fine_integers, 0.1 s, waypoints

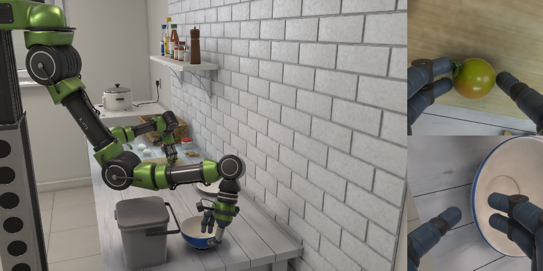R 479 -466 82, -25 40 -88, 12 91 39, 26, tips 0 -22 145, 12 21 147, -12 21 147. L 561 360 45, 12 2 -99, -17 98 0, 42, tips 0 30 146, 12 -29 147, -12 -29 147. Camera 145 -1403 692, 31 91 -28, 95 -33 -1
47900,-46608,8198,-1022,-28088,-5905,2575,0,-2205,14541,1152,2079,14665,-1152,2080,14665,56059,35988,4491,-2623,30105,82,4184,0,2963,14582,1151,-2913,14661,-1152,-2950,14663

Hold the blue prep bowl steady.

47512,-46023,6088,-1016,-28093,-5882,1476,0,-1577,14541,1151,1440,14666,-1152,1441,14666,56076,35970,4486,-2739,30031,46,2292,0,2201,14426,1151,-2343,14583,-1152,-2439,14588
